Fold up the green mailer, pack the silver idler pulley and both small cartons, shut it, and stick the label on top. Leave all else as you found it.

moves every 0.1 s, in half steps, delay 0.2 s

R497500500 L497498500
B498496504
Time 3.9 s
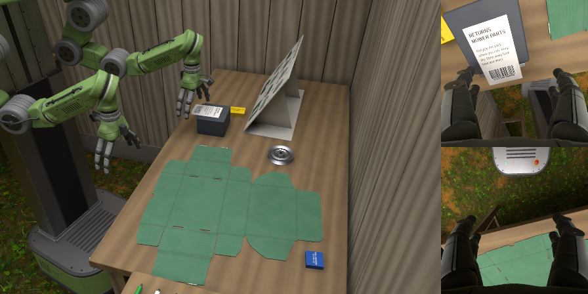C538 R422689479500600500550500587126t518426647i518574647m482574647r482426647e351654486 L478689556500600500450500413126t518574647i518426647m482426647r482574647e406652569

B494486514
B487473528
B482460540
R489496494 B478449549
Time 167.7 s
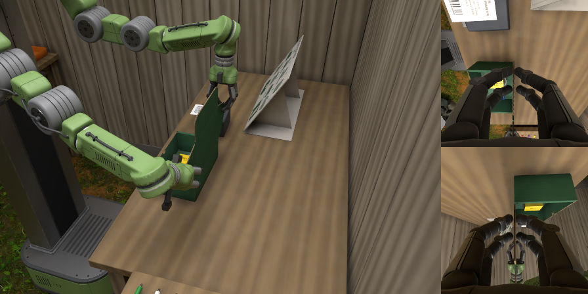C538 R482676444523563574405499530002t518492647i518509647m482509647r482491647e403620439 L505666519497600492595500470000t518506648i518490647m482490647r482510647e435615550

Rt500511494i500483491m500483491r500517491 Lt500494497i500507497m500506497r500495498
Rt500519488i500472482m500473482r500528482 Lt500485493i500519491m500518491r500484491
Rt500521487i500470480m500470480r500530480 Lt500477488i500530483m500528483r500474483
Rm500471481 Lt500476487i500532481m500531481r500472482
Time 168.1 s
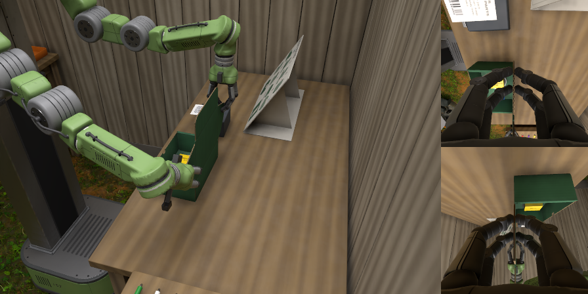C538 R482676444523563574405499530000t518494646i518507646m482507646r482493646e403620439 L505666519497600492595500470000t518505647i518491647m482491646r482506646e435615550

Ri500471482 Lt500477487i500532480
Rr500529482 Lt500478487
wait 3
R489498504498516499500 L490498503498484499500
R480498509500532497500 L482498503498468499500
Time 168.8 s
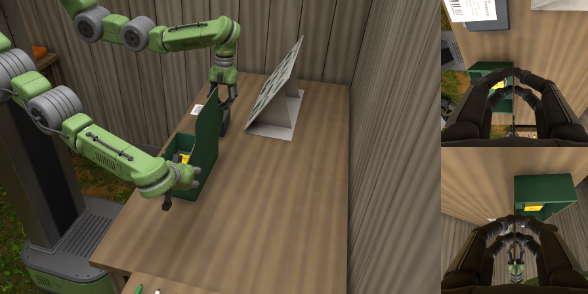C538 R482676444523563574405499530000t518494646i518507646m482506646r482494646e403620439 L505666519497600492595500470000t518504646i518491646m482492646r482505645e435615550

R470498515500540497500 L475498506498460499500
R472498516500542497500 L475498506498460499500
R476498517501542498500 L478498503498458499500
R481500518502540497500 L480500502498458499500
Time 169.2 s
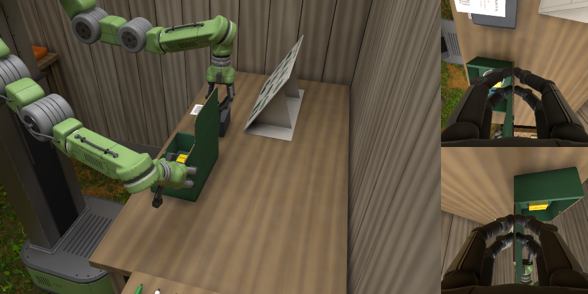C538 R479676445539563567413501550000t518494646i518507646m482506646r482494646e388633448 L502666519500600491600499491000t518504646i518492646m482492646r482505645e430617551

R483500518502540497500 L481500498498458499500
R484500520501540498500 L481500498498460499500
R485498522501542498500 L480498497498460499500
R484500523502542497500 L478500495497458498500
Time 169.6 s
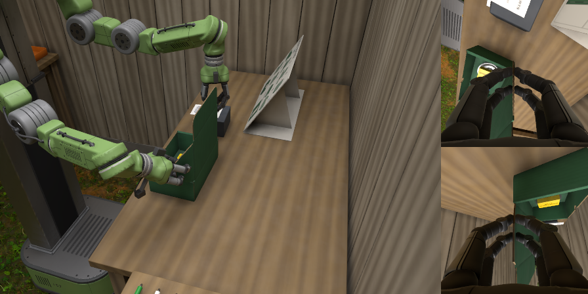C538 R475676447558562553431502573000t518494646i518506646m482506646r482494646e373642459 L499666519504600491598498520000t518504646i518492646m482492646r482505645e425618552

R484500523501540496500 L479500494497458498500
R487500523501540496500 L481500492496460499500
R490500525501542496500 L483500492496460499500
R493502525502542497500 L482500491497458498500
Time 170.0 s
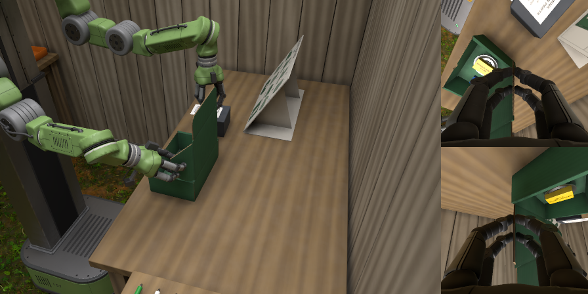C538 R473676451571561534455503589000t518494646i518506646m482506646r482494646e360646469 L495666519507599492588497547000t518504646i518492646m482492646r482505645e420620552

R493502525501540496500 L482500491497458498500
R493502525502540494500 L482500491495460496500
R492502527502540494500 L483500489495460496500
R493502528502540494500 L483502489495460496500
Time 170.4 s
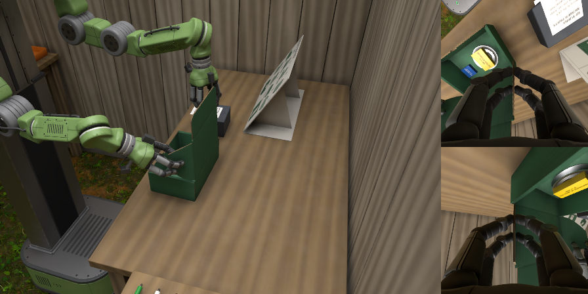C538 R471677454579560512482503598000t518494646i518507646m482506646r482494646e349647476 L492666517511599493571498570000t518504646i518492646m482492646r482505645e416620553

R494504526501540493500 L483502489494460495500
R497506526502540491500 L483502489492460494500
R499504527503540490500 L483502489493460492500
R498506524502540488500 L483504489492462491500
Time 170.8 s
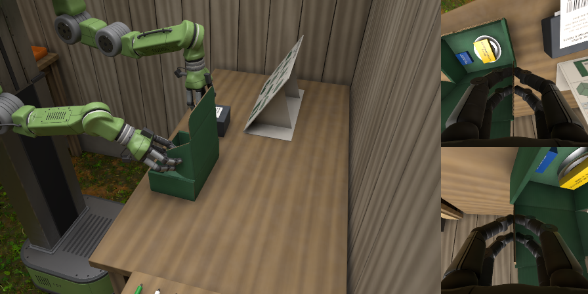C538 R470677458582556490511502599000t518494646i518506646m482506646r482494646e342647477 L489667514516599493548499588000t518504646i518492646m482492646r482505645e411622553

R492512519498530480500 L475510496491472483500
R486518514492516471500 L469518503489484476500
R478524511490506464500e478510495 L463524508488494467500e412562543
R478528508490502461500 L460528512487498462500
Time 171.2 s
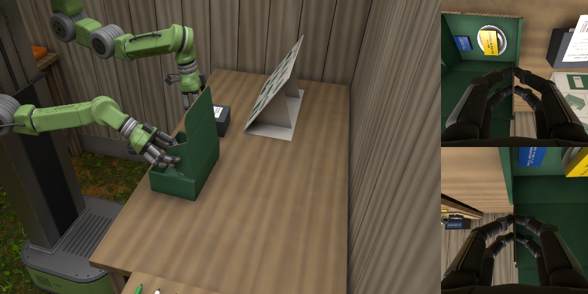C538 R470679462582550472533500594000t518494646i518506646m482507646r482494646e341649476 L486668512524597493528500596000t518504646i518492646m482492646r482505645e405624554

R479530507488498460500 L462532513488502460500
R483530505489496463500 L467532512490504461500
R489522504492496475500 L481522508494504475500
hold
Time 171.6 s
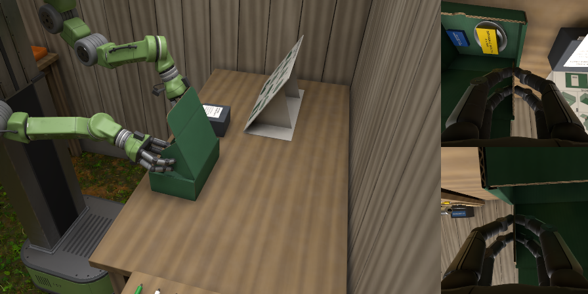C538 R466684463592522467534498594000t518494646i518506646m482507646r482494646e333654475 L479674515549586485526502596000t518504646i518492646m482492646r482505645e382638566

hold
L498498499498500499500
hold
hold
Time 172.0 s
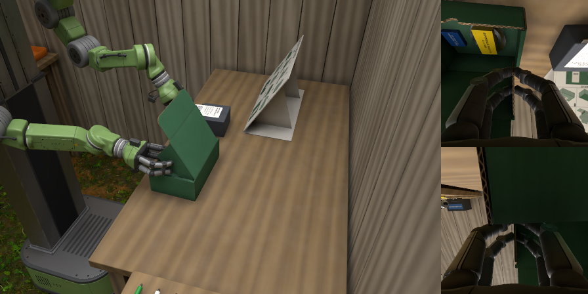C538 R465685464594514468533498594000t518494646i518507646m482507646r482494646e333655475 L477676515555581483528502596000t518504646i518491646m482493646r482505645e379639568

Lt500482490i500526485m500524486r500478487
Lt500493497i500511496m500510496r500491496
Lt500501500i500499500m500499500r500501500
Lt500501500
Lt500501500i500498500m500498500r500501500
Lt500501499i500498499m500498499r500501499
Lt500506500i500495500m500495500r500504500
Lt500512499i500492500m500491500r500510500
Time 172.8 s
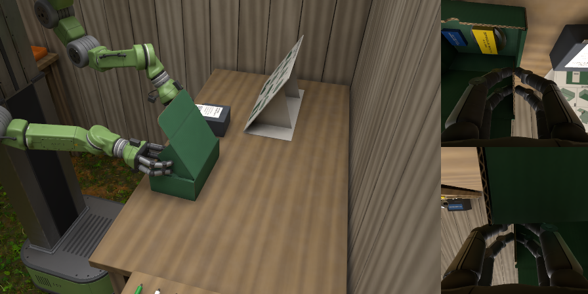C538 R465685464594514468533498594000t518494646i518507646m482507646r482494646e333655475 L477676515556581482528502596002t518507647i518489647m482490646r482508646e379639568

Lt500512499i500494500m500494501r500512500
Lt500509498i500497500r500507500
L496496502t500503499r500501500
L478470508t500498500
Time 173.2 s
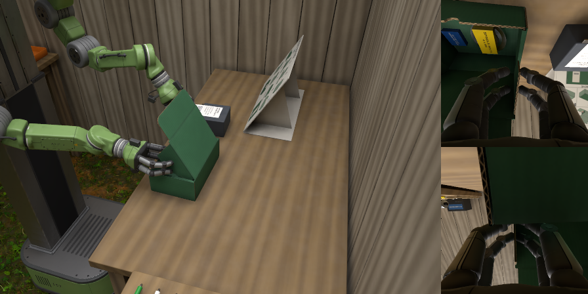C538 R465686464594514468533498594000t518494646i518507646m482507646r482494646e333655475 L477676515556581482528502596020t518519646i518483646m482484646r482518646e379639568

L461442517t500496501
L475446534493492505500
L506470551484482513500r500500501
L529488559479474517500
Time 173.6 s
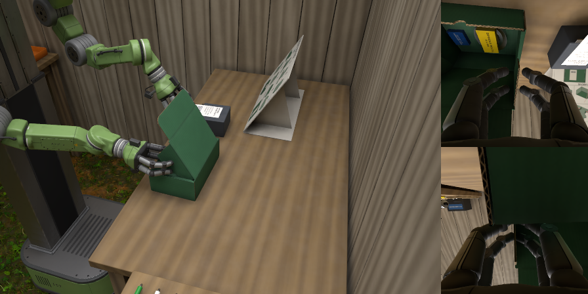C538 R465686464594514468533498594000t518494646i518507646m482507646r482494646e333655475 L473669517556581482527503596020t518518646i518483646m482483647r482517646e376637571

L533492557476472517500t500503500i500497500m500497500r500503500
L538488546478470515500t500508500i500492500m500491500r500508500
L542480531480466512500t500514500i500487500m500486500r500513500
L549474516483464512500t500514500i500486500m500485500r500514500
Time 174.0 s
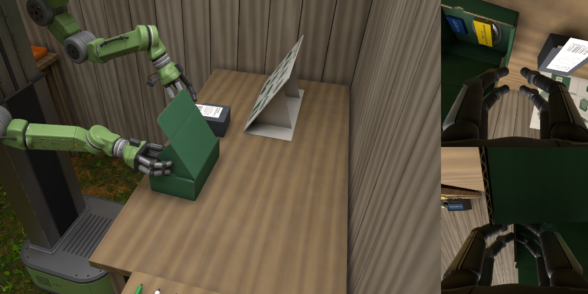C538 R465686464594514468533498594000t518494646i518507646m482507646r482494646e333655475 L478666528550584479509519598021t518519646i518481646m482482647r482518647e379635570

L552470503484464510500
L555466495484464510500r500506500
L550466492485464509500
L541462481485464509500
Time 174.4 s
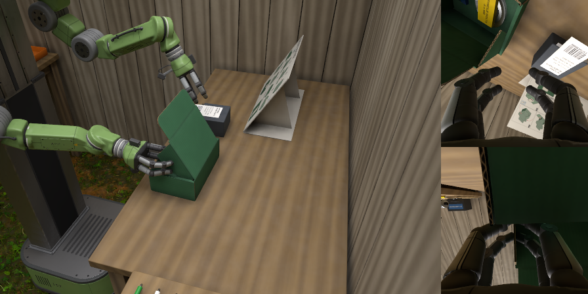C538 R465686464594514468533498594000t518494646i518507646m482507646r482494646e333655475 L488661531548586480483531593050t518533646i518468647m482467647r482532647e390631566

L526460467485464509500
Ri500472483 L510456452484464508500e536478475
L499456443484464508500e531482471
L494454437483464509500e529478467
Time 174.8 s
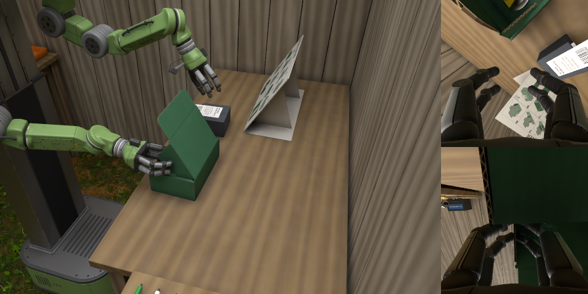C538 R465686464594514468533498594000t518494646i518507646m482507646r482494646e333655475 L496654526547587483457539582052t518534646i518466647m482466647r482534647e399625561

L492454433484464510500
L485462429484464510500e524476463
L476472427485464509500e513482464
L464484420483464509500e505488465
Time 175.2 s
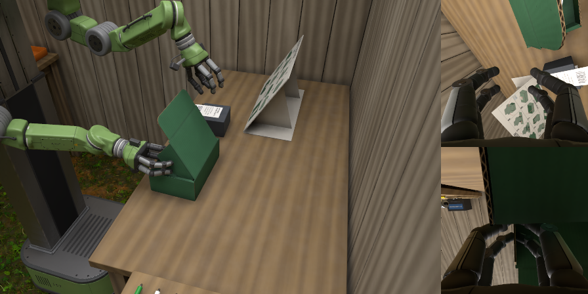C538 R465686464594514468533498594000t518494646i518507646m482507646r482494646e333655475 L495645513545588485436543563052t518534646i518466647m482466647r482534647e405620554

L455492415483464509500
L447502419484466510500
L442510428487468510500
L440526460491480508500
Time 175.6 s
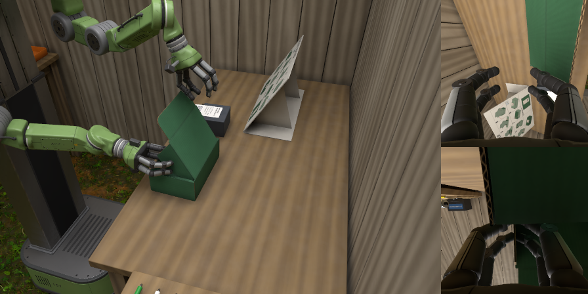C538 R465686464594514468533498594000t518494646i518507646m482507646r482494646e333655475 L487642496543589487420545540052t518534646i518466646m482466647r482534647e405617547

Re502498501 L440540495497492507500e467532512
L443554516e464546525
L451562520500500503500
L466572514r500504500
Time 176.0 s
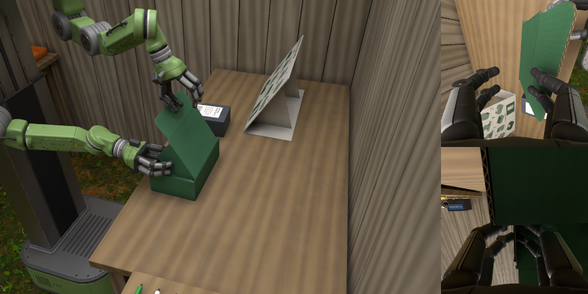C538 R465686464594514468533498594000t518494646i518507646m482507646r482494646e333655475 L475648490539591487413541528052t518534646i518466646m482466647r482531647e399622548

L483574509502500501500r500505500
L499572502504500508500t500505501
L512562497504500514500t500507502r500507501
L514538496t500503501r500508501
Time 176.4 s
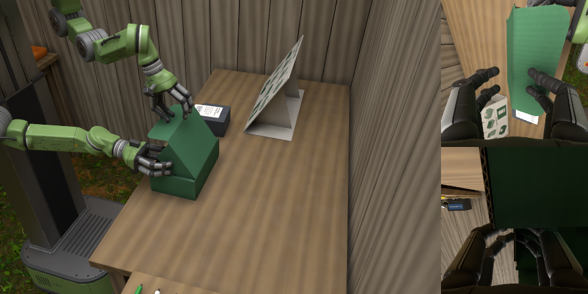C538 R465686464594513468533499594000t518494646i518507646m482507646r482494645e333656475 L470661492538592488413540527048t518530646i518466647m482466647r482530646e395627551

L507516501502502504500r500506501
Lt500499500r500504501
Lt500499500r500501501
L500500503498500499500t500498500
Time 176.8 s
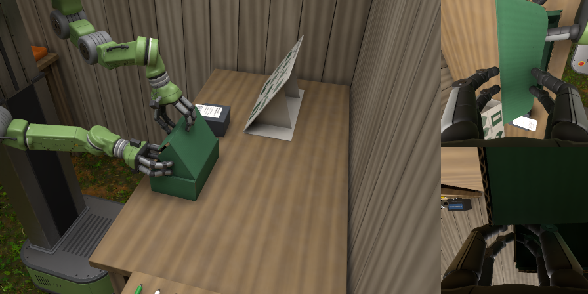C538 R465686464594514468533498594000t518494646i518507646m482507646r482494646e333655475 L472667491532594490410534529053t518535647i518466646m482466647r482537646e398627550

L500500503i500502500m500502500
Rt500511495i500485493m500484492r500515493 Lt500495499i500507499m500507499r500493499
Rt501500500i500499500m500499500r500501500 Lt500491498i500512498m500513498r500487498
Rt500499500i500501500m500501500r500499500
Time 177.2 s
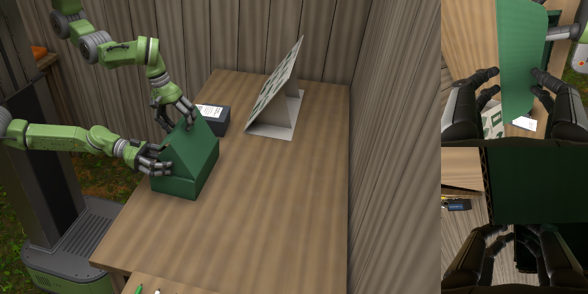C538 R465686464594514468533498594000t518494646i518507646m482507646r482494646e333655475 L472667491532594489410534529053t519535647i518466646m482466647r482538647e398627550

Rt500499500i500501500m500501500r500499500 Lt500494499i500508499m500509498r500492499
Rt500499499i500502499m500501499r500499499 Lt500499500i500504499m500505499r500497499
Rt500498499i500503499m500502499r500498499 Lt500501501i500502500m500503500r500498500
Rt500491500i500509500m500509500r500490500 Li500501500m500502500r500499500
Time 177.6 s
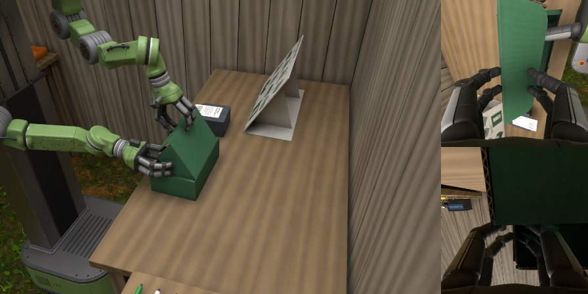C538 R465686464594514468533498594002t519491647i518508646m482509646r482492646e333655475 L472667491532594490410534529042t519529646i518470646m482470646r482533646e398627550

Rt500490500i500509501m500512501r500488500 Lt500502500i500501500m500501499r500501500
Rt500491500m500512501 Lt500502500i500501500m500501499
Rt500497500m500509500r500496500 Li500500499m500500499r500501500
R483498505m500506500
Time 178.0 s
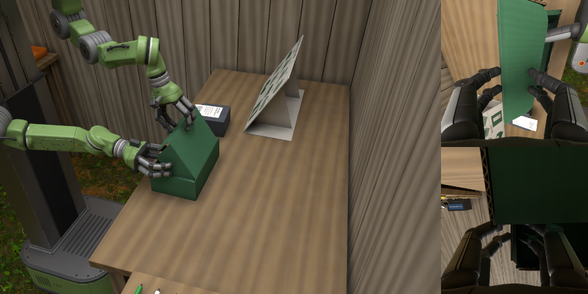C538 R465686464594514468533498594018t519482646i518516646m482517646r482483646e333655475 L472667491532594489410534529044t519530646i518470647m482470647r482533646e398627550

R456494513t500502500i500501500 Lr500501501
R434490522499498502500 Lt500502501i500498501m500498501r500500501
R427488524m500498500 Li500498501
R442490512502500507500t500504500i500495500m500496500r500504500 Lm500498500
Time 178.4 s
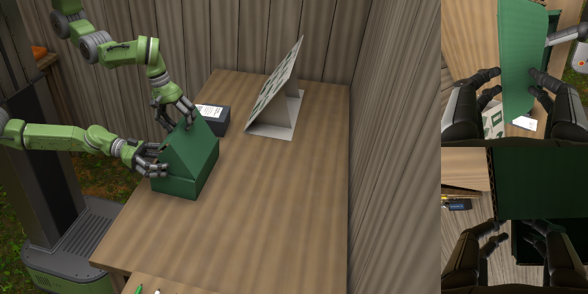C538 R460685465594514468533498594021t519481646i518518647m482524646r482481646e326654473 L472667491532594489410534529046t519531646i518469646m482469646r482534646e398627550

R467496494508504519500
R488498483513506528500t500504500m500496500
R495500481517506534500t500504500i500495500m500496500r500504500
R495500481517506534500t500504500i500495500m500496500 L500500500
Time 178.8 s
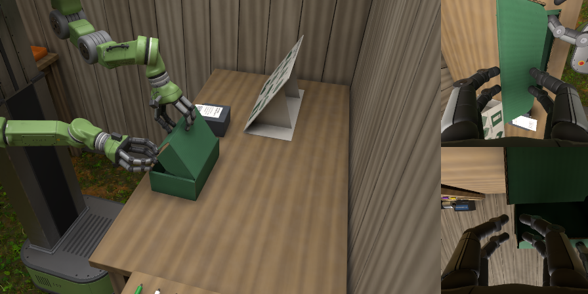C538 R450684466592524468534498594014t519485646i518515647m482521646r482484646e320650471 L471667491532594490410534529049t519533647i518467647m482467646r482534647e398627550

R493500479517506534500t500504500i500495500m500496500r500504500
R493500479517506534500t500504500i500495500m500501500r500504500
R495500481518506535500t500504500i500495500
R495500481518506535500t500504500i500495500r500504500
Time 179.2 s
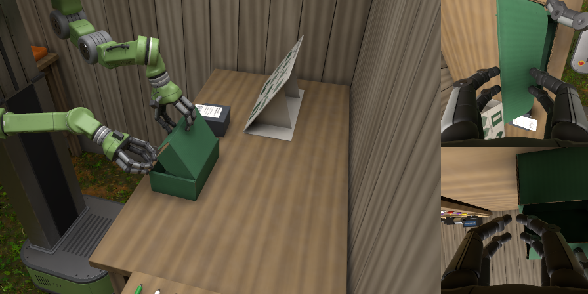C538 R449685462583545468538496592005t519489646i518510647m482517646r482487646e321646473 L472667491532594490410534529049t519533647i518467647m482467646r482534647e398627550

R495500481518506535500t500504501r500504501
R501500480518500532500t500504500
R509500479522492527500r500504500
R516500480527486521500t500504498i500494497m500496499r500504498
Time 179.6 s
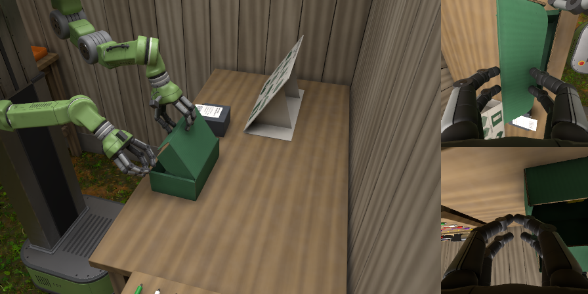C538 R447685458566569472543494590000t519493647i518506647m482519646r482491647e330642477 L472667491532594490410534529049t519533647i518467647m482467646r482534647e398627550

R522498482529482518500t500505498i500492497m500494499r500505498
R525498482529478515500r500504498
R525498482529478515500i500492497r500502499
R523498480529478515500r500501499
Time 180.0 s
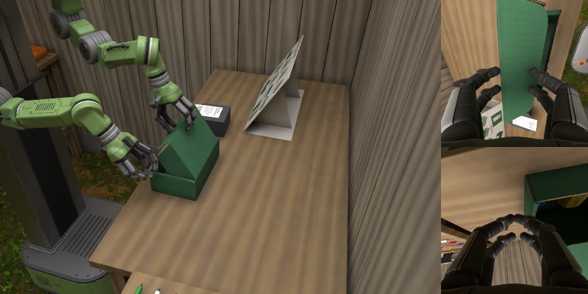C538 R451686454557582493535484592000t519494647i518506647m482515646r482496645e343641478 L472667491532594490410534529049t519533647i518467647m482467646r482534647e398627550

R523498480529480515500m500499500
R525498482530480514500i500493497
R524500486529480515500
R523502493529482515500t500504498
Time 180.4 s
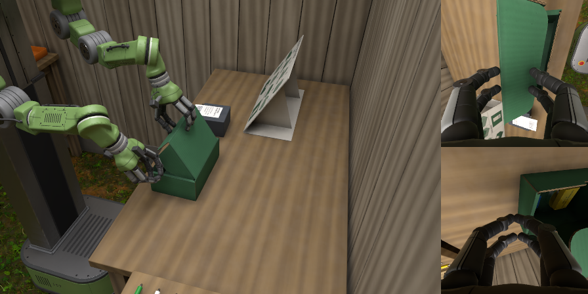C538 R456686450547586518523468592000t519494647i518506648m482513645r482498644e358639471 L472667491532594490410534529049t519533647i518467647m482467646r482534647e398627550

R522504502530488517500i500494497
R520508511532492518500
R522510515533494519500
R521512519533494519500t500503498
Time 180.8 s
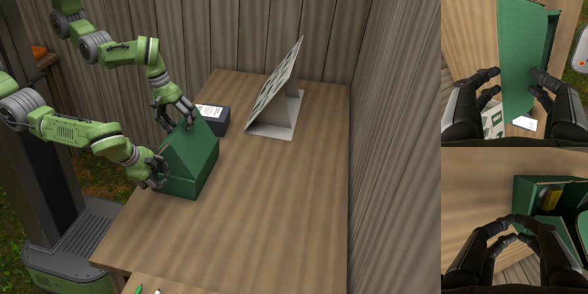C538 R460687450535584541518451585000t519494647i518506647m482513645r482497644e373634461 L472667491532594490410534529049t519533647i518467647m482467646r482534647e397627550

R521512519532494518500
R515508517524496514500
R508502509512498507500i500495497
hold
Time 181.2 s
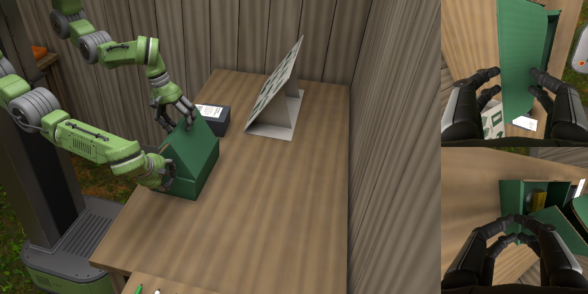C538 R464689454522576561522435573000t519494647i518506647m482513645r482497644e386629454 L472667491532594490410534529049t519533647i518467647m482467646r482534647e397627550

hold
Ri500495498
Rt500503498
R499500502
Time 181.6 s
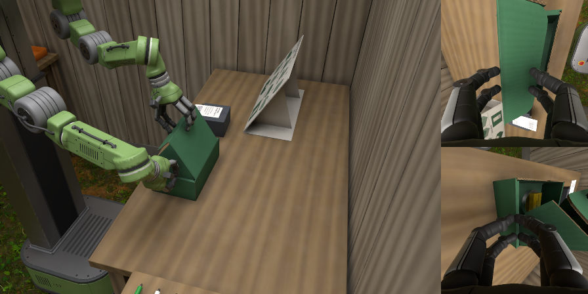C538 R465689455520575564523433571000t519494646i518506647m482513645r482497644e387629453 L472667491532594490410534529049t519533647i518467647m482467646r482534647e397627550

R499502504i500495498
R503508515
R506514525
R505520522t500502499
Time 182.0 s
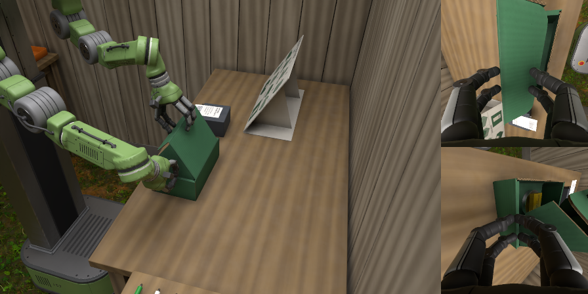C538 R465690455520575563523433571000t519494646i518506647m482513645r482497644e387629453 L472667491532594490410534529049t519533647i518467647m482467646r482534647e397627550

R503522515r500501500 L499502502500500503500
R501516508 L502512504504500511500
Ri500493498 L505522507507500521500t500499500i500503500m500503501
Rt500502499m500501500 L504530508507500521500
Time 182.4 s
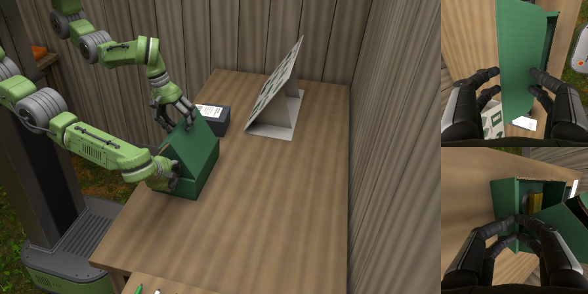C538 R466693458521574564522433571000t519494646i518507646m482511645r482497645e387630454 L471667491531595490410532529050t519533647i518467647m482467646r482534647e398627550

Rt500505498i500489496m500498499r500505498 L500536510503500515500m500503500
Ri500488496 L490542512500500500500
L486542512497498488500i500502500r500500499
Rt500501500i500491498m500503501r500501500 L483544512495500481500
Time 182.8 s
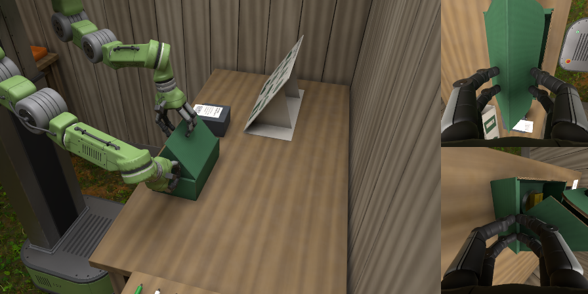C538 R466693458520574564523433571000t519496645i518509647m482510645r482497645e388630454 L471674492521598493407522530051t519534647i518467647m482467647r482535647e401626548

L486542512495500481500
L493530509497500488500
hold
L502508504
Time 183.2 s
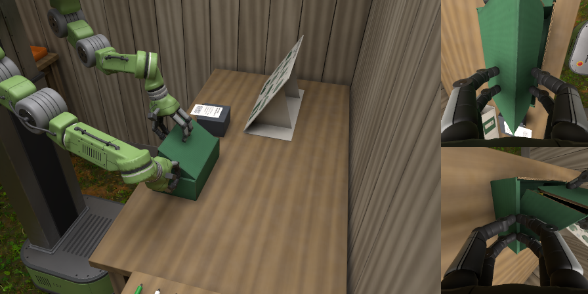C538 R466693458520574564523433570000t519495646i518509647m482509645r482496646e388630454 L468680493533594490411534529052t519535647i518467647m482467646r482536646e393632553

Ri500490497
Rt500504498i500487495m500499499r500505497 L502508504
Ri500486495 L498518506
Rt500502499i500490497m500503500r500502499 L493530509500500503500
R500512510 L484536513503500510500t500496499
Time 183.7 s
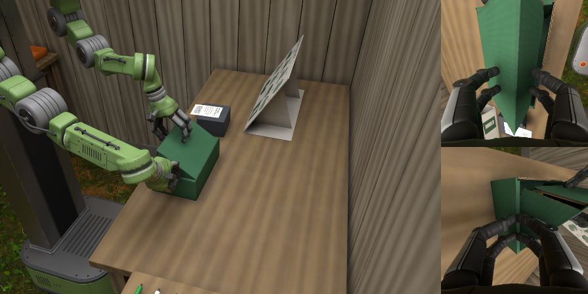C538 R466693458520574564523433570000t519495645i518509647m482509645r482496645e388630454 L468680493533594490411535529052t519535647i518467647m482467646r482536646e393632554

Rm500503501 L480532512505500519500r500499501
L477526513509500527500
L477522513511498532500i500506499m500505500r500498500
L476518511511500534500t500502500i500501499m500501500r500499500
